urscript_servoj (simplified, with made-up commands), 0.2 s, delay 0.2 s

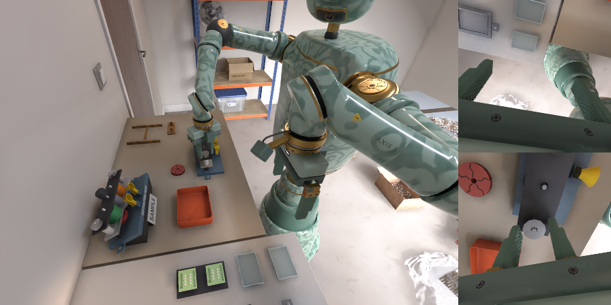R joints 111 0 -126 87 131 -67 157, 443 12 1002, 0 -1 -100, -90 -44 1, 37. L joints 71 87 -44 130 157 -139 98, 302 379 1176, 0 0 -100, 0 -100 0, 110. Torso joints 403. Base. Camera 491 655 1528, -16 -76 -63, -98 20 2
right: servoj([1.9433, -0.0032, -2.2008, 1.5109, 2.2945, -1.1751, 2.7352])
right: rq_move(169)
left: servoj([1.2431, 1.5138, -0.7677, 2.2714, 2.7465, -2.4209, 1.7155])
left: rq_move(0)
set_torso([0.403])
set_base([0.000, 0.000, 0.0000])

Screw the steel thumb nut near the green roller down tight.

right: servoj([1.8786, 0.0441, -2.1148, 1.5140, 2.2204, -1.2659, 2.2203])
left: servoj([1.2436, 1.5129, -0.7678, 2.2716, 2.7473, -2.4223, 1.7175])
set_base([0.000, 0.000, 0.0003])
